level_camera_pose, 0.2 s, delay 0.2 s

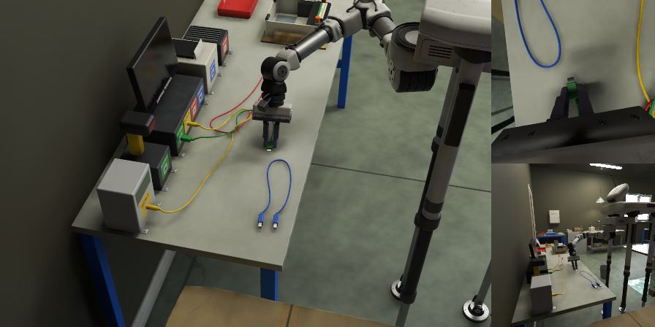R 44 1299 1450, -7 91 -41, -99 0 17, 16. Base. Camera 1314, -2 69 72, 100 2 0
R511825613493591459401500517016 B500500500

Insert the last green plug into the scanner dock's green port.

R505815609486591461406500533009
